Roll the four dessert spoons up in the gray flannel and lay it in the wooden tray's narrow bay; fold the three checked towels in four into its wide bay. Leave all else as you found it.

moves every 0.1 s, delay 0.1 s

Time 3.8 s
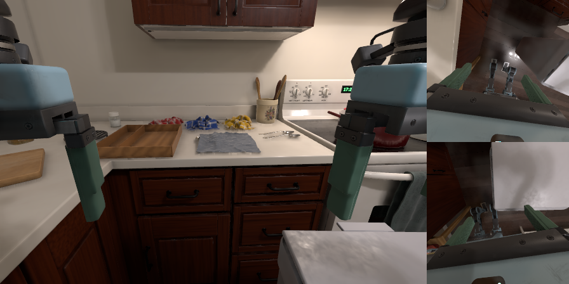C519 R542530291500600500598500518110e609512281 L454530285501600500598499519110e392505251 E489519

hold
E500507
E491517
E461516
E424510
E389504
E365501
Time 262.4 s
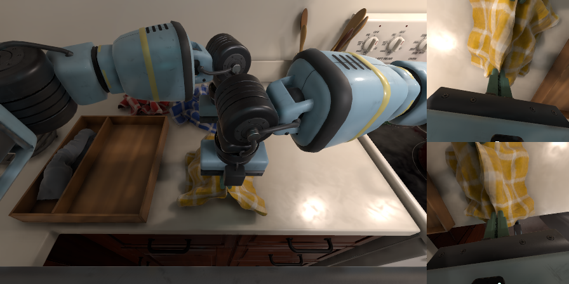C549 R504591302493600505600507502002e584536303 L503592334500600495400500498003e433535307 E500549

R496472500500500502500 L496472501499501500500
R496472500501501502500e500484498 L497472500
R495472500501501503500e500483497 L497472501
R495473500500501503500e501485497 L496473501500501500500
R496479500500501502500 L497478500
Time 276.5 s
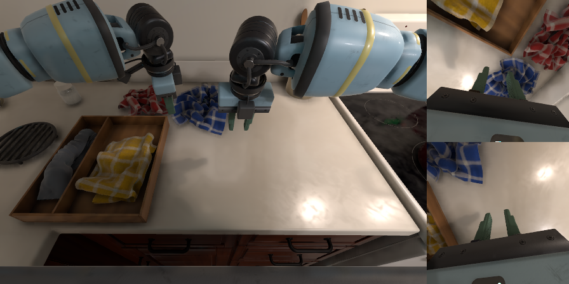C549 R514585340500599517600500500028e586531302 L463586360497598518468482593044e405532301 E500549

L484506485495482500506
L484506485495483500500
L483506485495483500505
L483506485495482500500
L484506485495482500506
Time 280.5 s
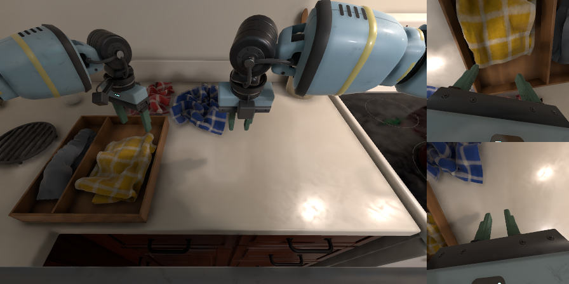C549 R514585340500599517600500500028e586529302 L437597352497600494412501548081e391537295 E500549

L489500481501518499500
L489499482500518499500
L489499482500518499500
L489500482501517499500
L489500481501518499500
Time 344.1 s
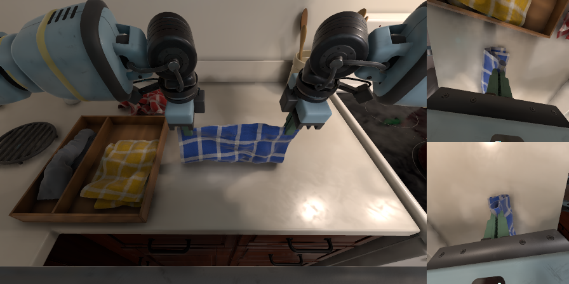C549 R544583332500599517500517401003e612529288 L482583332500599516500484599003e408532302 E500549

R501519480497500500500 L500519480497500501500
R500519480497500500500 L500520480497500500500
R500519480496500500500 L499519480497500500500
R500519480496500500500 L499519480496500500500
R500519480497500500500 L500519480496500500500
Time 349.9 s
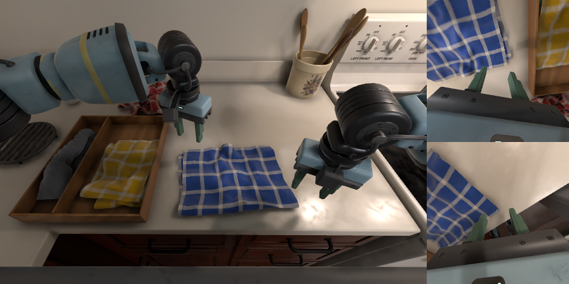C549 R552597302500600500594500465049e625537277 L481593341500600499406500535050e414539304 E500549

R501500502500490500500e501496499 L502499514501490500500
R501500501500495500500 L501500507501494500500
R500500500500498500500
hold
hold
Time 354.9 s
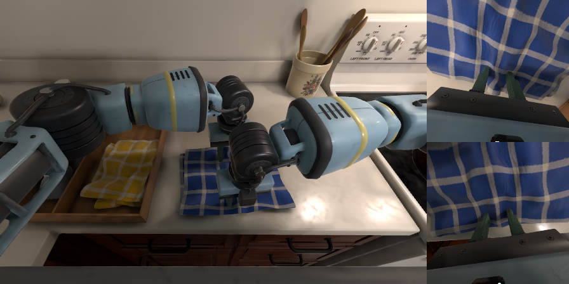C549 R513614302499600503599500513034e589545302 L508614336501600497401500486034e438550307 E500549

R498503500500500500495 L497504500499500500495
L497503500
R498503500500500500496 L497503500500500500496
R498503500 L497504500
R498503499499500500495 L497504500500499500496
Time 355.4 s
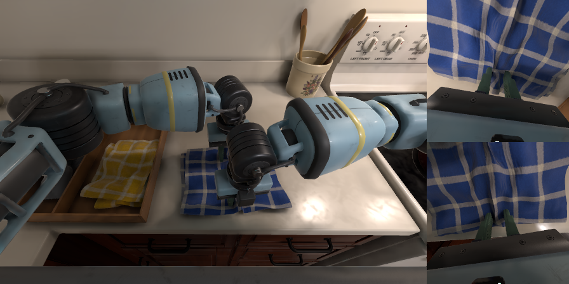C549 R512614302500600504599500513025e588545303 L507614336501600497401500487025e437550307 E500549

R498502499
R498503500500500500496 L498503500499500500495
L497504500
R499503500499500500496 L497504500500500501496
R498503500
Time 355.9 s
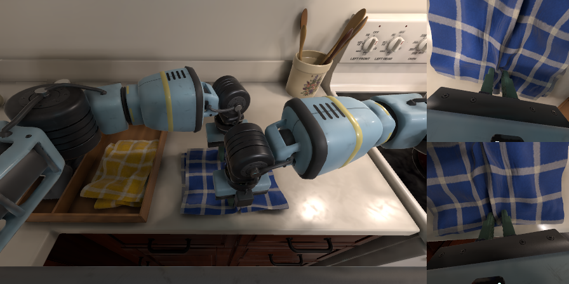C549 R511614301500600504599500513013e587545303 L506614336501600497401501486014e436550307 E500549

R498502500500500501496 L498503500500500500496
R498502499 L497503500
R498503499500500500497 L497504500499500501497
L497504500
R499503500 L497504500500500500500
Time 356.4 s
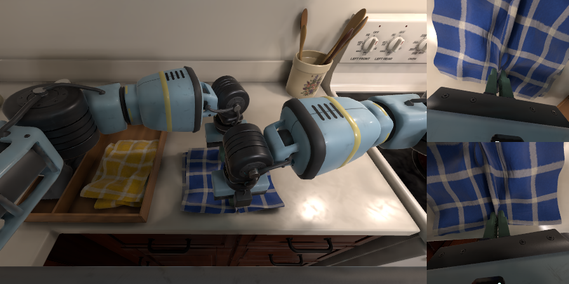C549 R510614301499600504599500513004e587545303 L506614336500600496401500486007e436550307 E500549

R498503500
L497504500
hold
hold
hold
R500496499499499500500 L498497500499500501500
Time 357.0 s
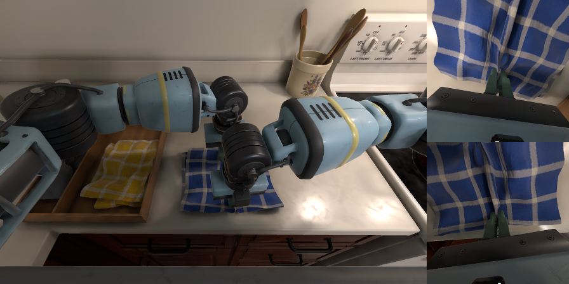C549 R510614301499600504599500513004e586545303 L505614335501600497401501486006e435550307 E500549

R499488500 L498489501
R497479501500500501495 L497479502500500501495
R494473502500501502500 L495473503500501501500
R490472503500502504500 L493470505499502501500
R487472505500502505500 L490471506499503501500
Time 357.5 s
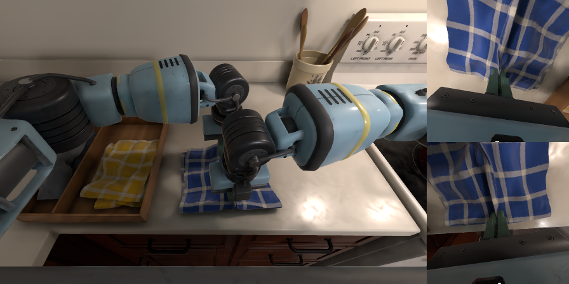C549 R508604302497600503599503513003e586540303 L503604336499600496401499487004e434543307 E500549

R486472505500503505500 L490472507499503501500
R486473505500503505500 L490472507499503502500
R486472506500503505500 L489472507499503502500
R487473505500503505500 L490473507499503501500
R486472505500503506500e497486499 L490473507499503501500
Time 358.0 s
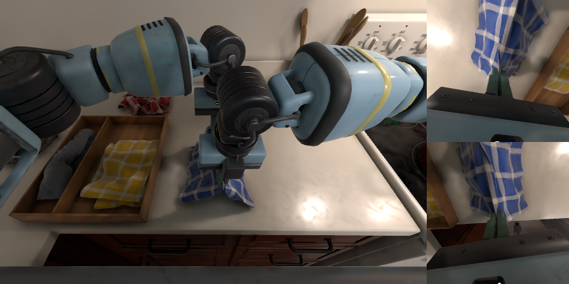C549 R501590305488599504599511508003e585535303 L498590339497600494400496492004e432537307 E500549

R486472505500503506500 L490472507499503501500
R486472505500503505500 L490472507500503501500
R487473505500503505500 L490473506500503501500
R489478504500502505500 L492478506500502501500
R492485502500502503500 L495485504500502501500
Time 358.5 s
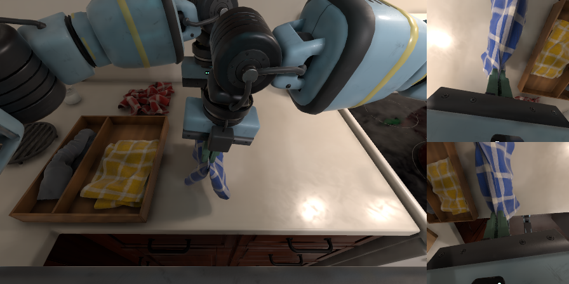C549 R493573308478597506598522502003e582527303 L492573343495600493400495498004e431528305 E500549

R496493501500501502500 L498492503
hold
hold
L500501501500500500500
hold
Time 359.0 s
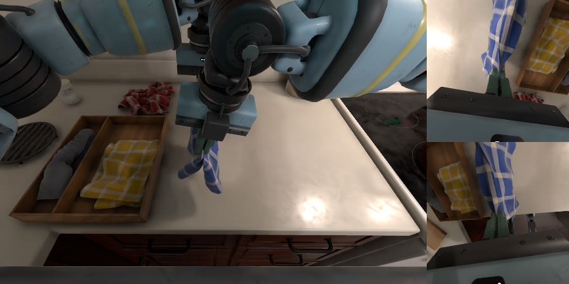C549 R492570309475597507597525501003e582527303 L491570344494600493400494500004e432527305 E500549

hold
hold
hold
hold
hold
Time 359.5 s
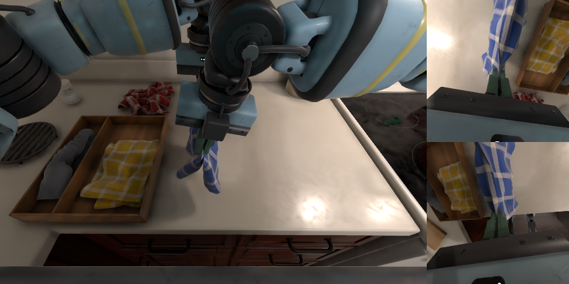C549 R492570309475597507597525501003e582527303 L491570344494600492400494500004e432527305 E500549

hold
hold
hold
hold
hold
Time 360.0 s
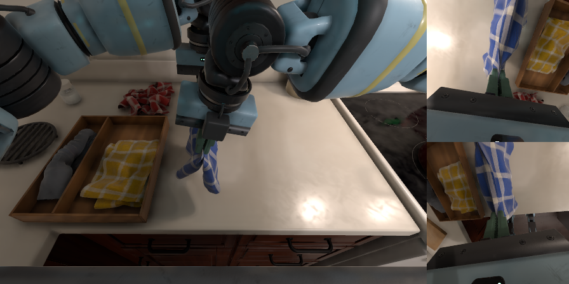C549 R492570309475597507597525501003e582527303 L491570344494600492400494500004e432527305 E500549

hold
hold
hold
hold
hold
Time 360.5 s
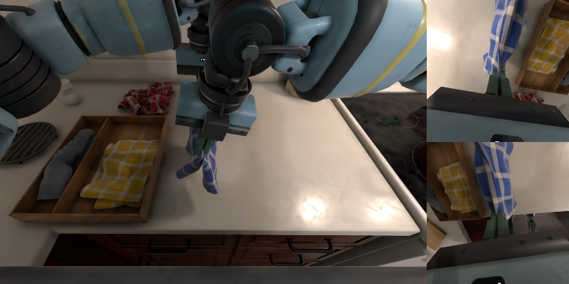C549 R492570309475597507597525501003e582527303 L491570344494600492400494500004e432527305 E500549

hold
hold
hold
hold
hold
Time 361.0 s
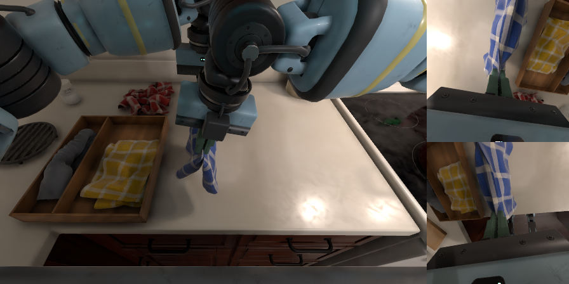C549 R492570309475597507597525501003e582527303 L491570344494600492400494500004e432527305 E500549

hold
hold
hold
R493500499500500501500 L494501501
R485500499500500503500 L486500501501500501500
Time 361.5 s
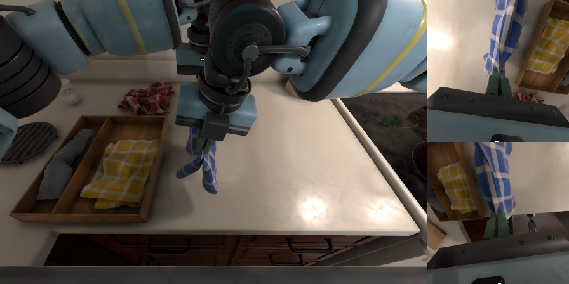C549 R491570309475597507597525501003e581527303 L491570344494600492400494500004e431527305 E500549

R476500500500500505500 L476500501501500502500e480495497
R470499500500500507500 L469500502e475489495
R467499500500500508500 L467499502501500502500e472490493
R466499500500500509500 L467499501
R467499501500500509500 L467499502501500502500
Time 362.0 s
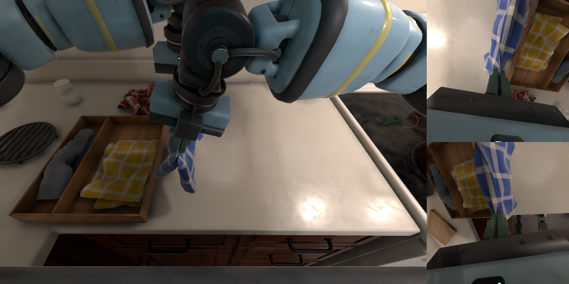C549 R478569309466594507594534501003e574528305 L478569344492599493400492500004e421523303 E500549

R467499501500500508500 L467499502
R467500501500500507500 L467500502500500502500
R466500501501500508500e480502501 L467501502500500503500
R466500501501500508500e480503501 L467502502
R467500501500500507500 L467502502501500502500
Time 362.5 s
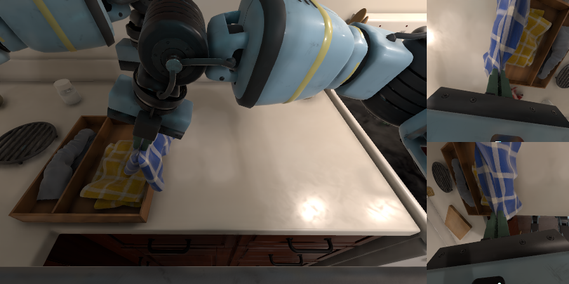C549 R458568310452587508587549501003e560531306 L458569345488599494401488499004e405523299 E500549

R467502501500500507500 L467504503500500503500e481492489
R466500502501500507500 L467502503500500503500e484488489
R467501502500500507500 L467502503501500503500
R467502501500500507500 L467503503
R466501501501500507500 L466503503500500502500
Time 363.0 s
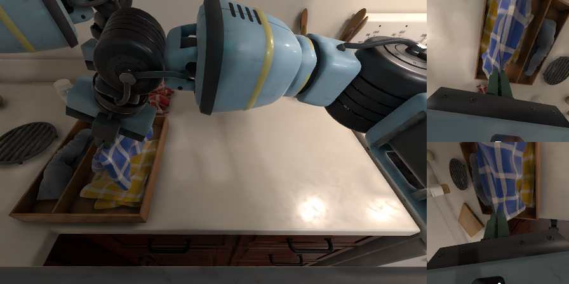C549 R442568311442581508582558501003e550534306 L442570346484599494401484499004e397521294 E500549

R466501502501500507500 L466503503500500503500
R467501502500500507500 L467503503500501503500
R468502502500500507500 L468503504500501503500
R472504504500500506500 L473506506500500503500
R477508507501500505500 L478511509501500503500
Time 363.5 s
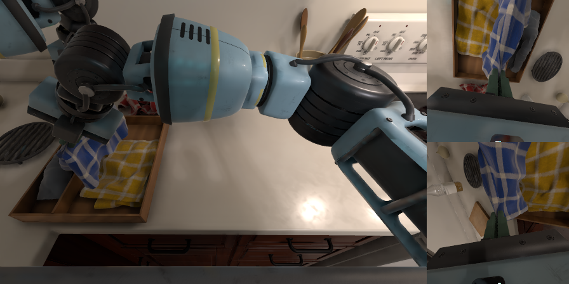C549 R423569313432573509573568501003e535539303 L422571347480598494402480500004e387523289 E500549

R485513512501500504500 L486518514501500504500
R492517516500500503500 L493524518501500504500
R496519518 L498526521501500504500
R499520517 L500525520500500504500
R508519511500500499500 L508522513501500503500
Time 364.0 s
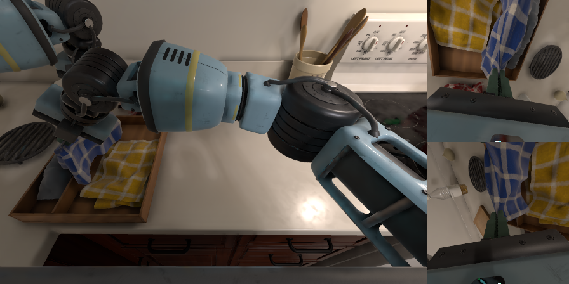C549 R417576321429570510570571501003e531546302 L416582355474596493404473499004e392528294 E500549

R517519505501501496500 L518519507501501502500
R523519501501501495500 L524517504501501502500
R526522499501500494500 L526518502
R525525498501499493500 L525522501501500500500
R522527498500500492500 L523525501501500499500e513508507
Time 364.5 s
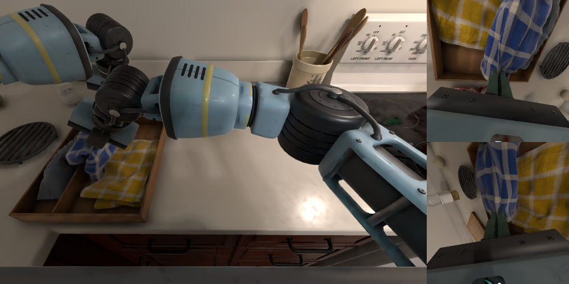C549 R427587324435575512576566501003e539549304 L427592358470595494405470500004e400533299 E500549

R522528498500500492500 L522526500
R522528498500500493500 L522525501501500498500
R522528499500500493500 L522525501
R521528498500500493500 L521524500500500499500
R518523498500500494500 L518520500
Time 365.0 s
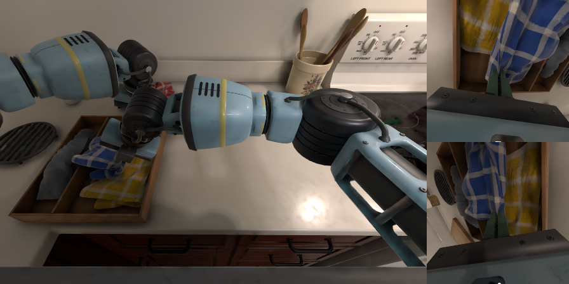C549 R439602324446583513584555501003e545552305 L438606358472596494404472499004e408539302 E500549

R513517498500500495500 L513515501
R507509499 L507508500501500499500
hold
R501502498 L501504500
hold
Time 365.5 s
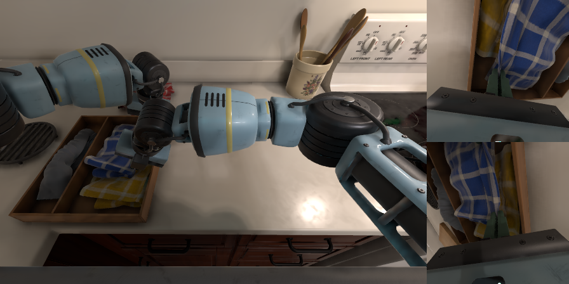C549 R443607324450586513586550500003e547553306 L443610359473596494404473499004e410541303 E500549

hold
R501501499500499499500
R503500499500499497500 L505501500500501498500
R506499499500500495500 L509499499500501496500
R509499499500500493500 L511499499500501494500
R510498499500500492510 L510499500501500494510
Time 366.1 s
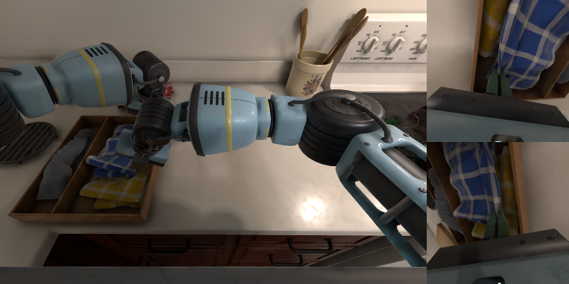C549 R445607324454588513589546500003e546550305 L445610358477597494403477500004e410541303 E500549

R506499500500500494506 L506499500501500495506
R501500500500500496504 L502500500500500497507
R499500500500500497500 L499499500
R498498500500500498500 L498497500500500499500
R500494500 L500493500
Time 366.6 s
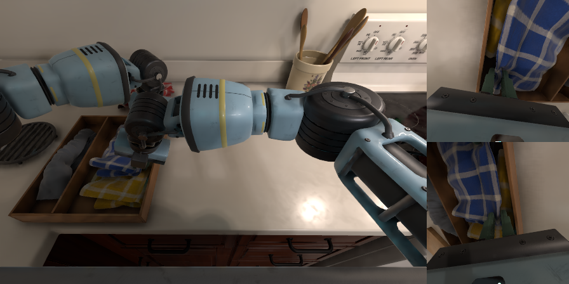C549 R447606323462592513592538501014e543548305 L447609358483598495402483500015e408541303 E500549

R502489500500500499500 L502489500
R505482500 L505481500
R507477500 L507476499
R505484500 L505483499
hold
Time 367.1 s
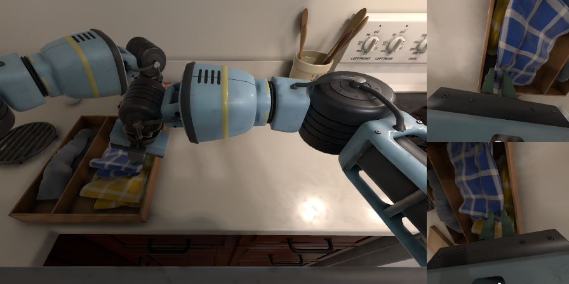C549 R449597324463592514593537500014e545543306 L449600358483598495401483500015e409537303 E500549

hold
hold
hold
R505495500499499499503 L499496500500503498503
R510490500497499496507 L497491499501507495510
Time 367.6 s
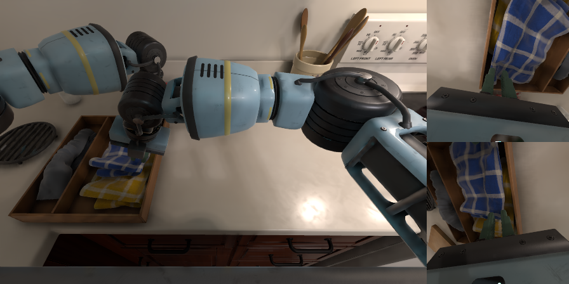C549 R449597323463592513593537501014e546543306 L449600358483598495401484501015e408537302 E500549

R515484499495498494500 L495485499501511493500
R519481499493498493503 L494482498501514491507
R523482499493498493500 L495482498501516491500
R525485500495498493500 L494485498501517493508
R527490500498499493500 L494491499501517495500
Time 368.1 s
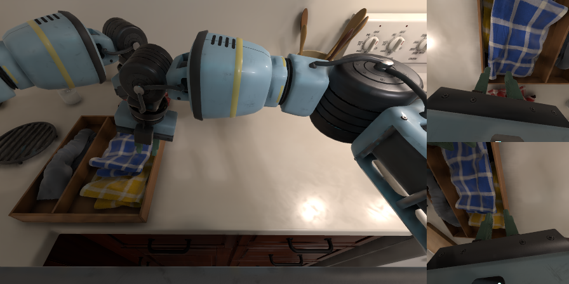C549 R459588323474597502597526501024e550537306 L446591357497600499403497525039e398535298 E500549

R528495501500500494505 L494495500500517498508
R529498501501500495500 L494498500499518499500
R530499501501500495500 L495498500500518500508
R531498501501500495500 L494499500500518500500
R530498501502500495505 L494498500500519500508
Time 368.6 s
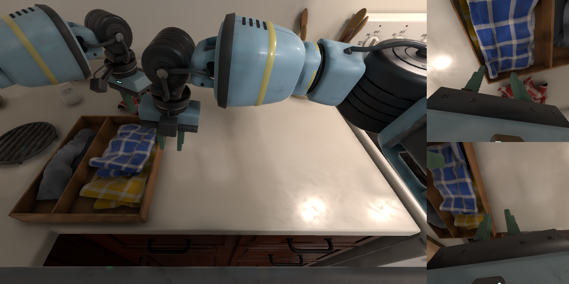C549 R473586324483599503599517501029e558534306 L443589357500600500415500553056e396535297 E500549

R530499501502500495500e520491498 L494499500500518500500
R530499501501500495500 L494498500500518500508
R530498501501501495500 L494498500500518500500
R529499500501501495504 L495499500500518500508
R530498501502500495500 L495499500500519500500
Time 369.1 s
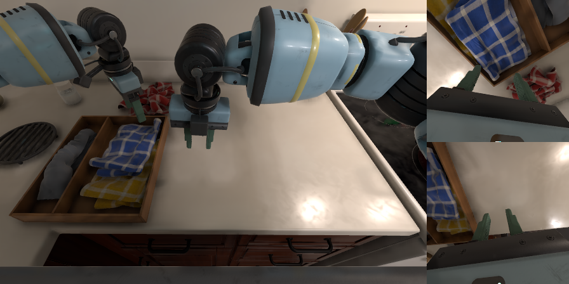C549 R492585324493600506600507501039e572530305 L439588357500600500442500581079e393535296 E500549

R529498501502500495500 L494498500500518500504e497496498
R524498501501500496500 L495498500500514500500
R516499500 L497499500500510500500
R509500500500500498500 L498500500500505500500
hold
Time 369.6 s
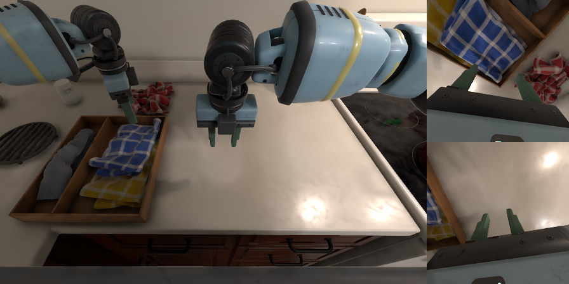C549 R504584325500600508600500501038e580529303 L437587357500600500466500594084e392534295 E500549

L500500500500500500500
L500500500
L500501500500501500500
L502505499500504500500
L504510496500507500500
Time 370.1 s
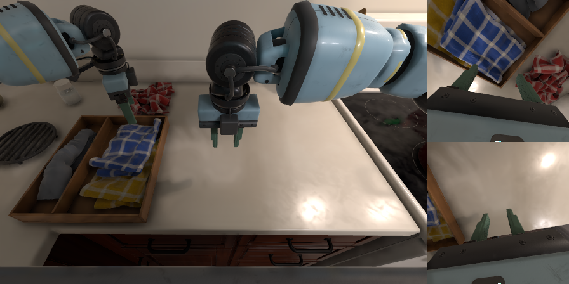C549 R505584325501600508600499501038e580528303 L437587357500600500467500594084e392534295 E500549

L506516493500512500500
L507521492500516500500
L507523492500517500500
L508523492500516500500
L511523495500510500500
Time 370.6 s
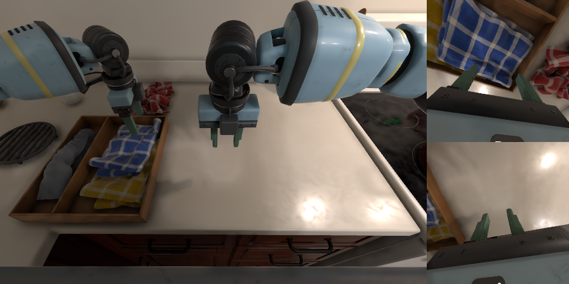C549 R505584325501600508600499501038e580528303 L441598353500600500493500600084e391540295 E500549

L514523498500504500500
L516522499500502500500
L516520500
L513516500
L507512500
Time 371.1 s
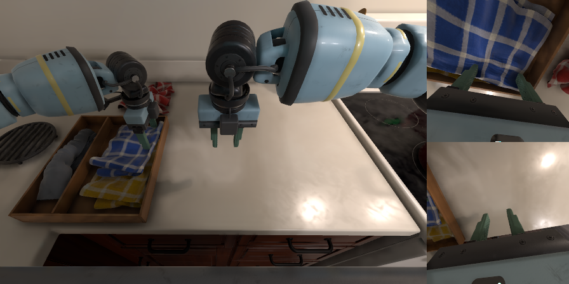C549 R505584325501600508600499501038e580528303 L448609352500600500501500600084e395544297 E500549

L503507500
hold
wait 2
L501503500
hold
hold
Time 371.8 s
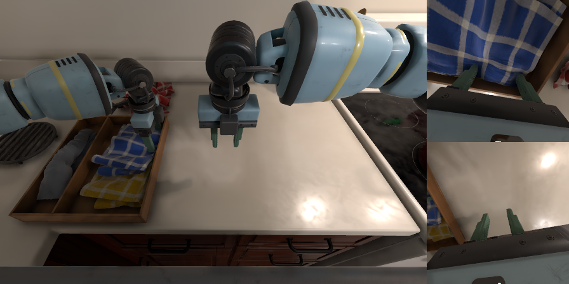C549 R505584325501600508600499501038e580528304 L450611352500600499501501600084e397546298 E500549

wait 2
L500497499
L498489499501499500500
L496479500
L493473498
L487478492500499500500
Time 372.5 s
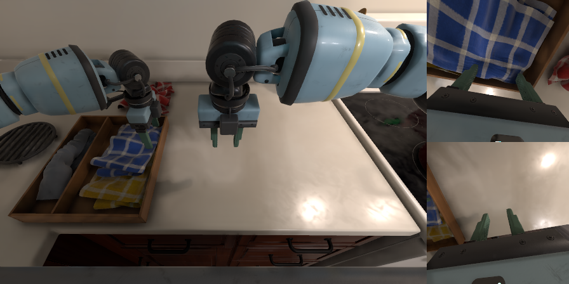C549 R505584325501600508600499501038e580528303 L448603352500600500500500600084e395542297 E500549

L480487488
L475494485
L473496483
L473497483
L473497483
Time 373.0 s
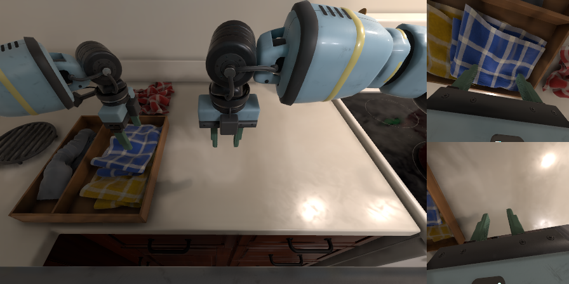C549 R505584325501600508600499501038e580528303 L436599344500600500499500600084e385541290 E500549

L473497483
L474498483
L478504485500500500500
L483511488e487501486
L491521493
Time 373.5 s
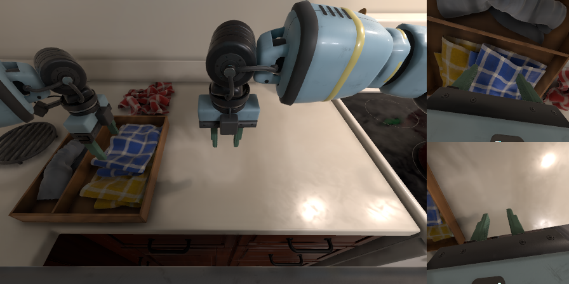C549 R505584325501600508600499501038e580528303 L423600335500600501499499600084e372541279 E500549

L497527496
L500525498
L500518499
L500510500
hold
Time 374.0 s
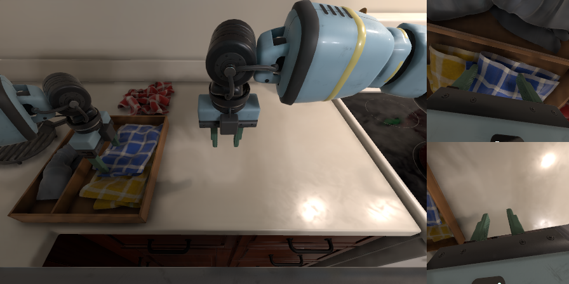C549 R505584324501600508600499501038e580528303 L421611333500600500499500600084e371545277 E500549

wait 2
L500501500
L500502500
L500503500
L500503500500500500505
L500502499
L500503498500500500505
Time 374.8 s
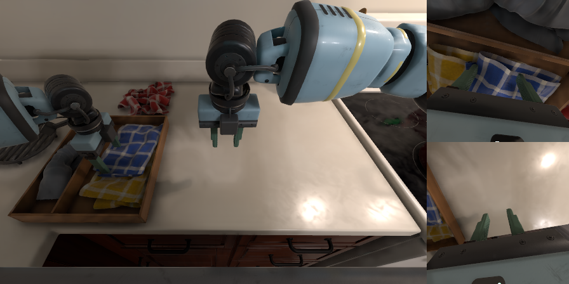C549 R505584324501600508600499501038e580528303 L421611333500600500499500600089e370545277 E500549

L500503497
L500503497
L499503497
hold
hold
